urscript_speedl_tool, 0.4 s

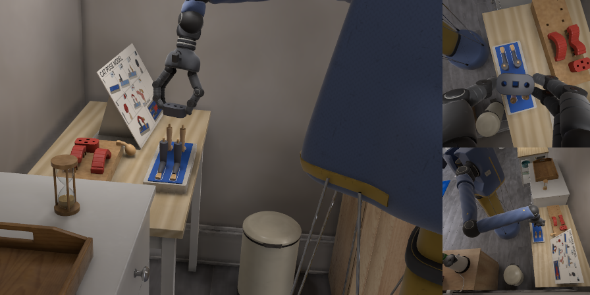R -107 585 1589, -13 94 -33, -93 -1 36, 66, tips 0 -47 176, 15 41 178, -15 41 178. Base. Camera 801, 3 41 91, 100 -6 0

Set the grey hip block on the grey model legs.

speedl(in_tool([0.046, -0.019, 0.087, 0.17, 0.01, -0.47]), a=5)
rq_move(169)
set_thumb([0.000, 0.000, 0.000])
set_index([0.000, 0.000, 0.000])
set_middle([0.000, 0.000, 0.000])
set_base([0.000, 0.000, 0.000])
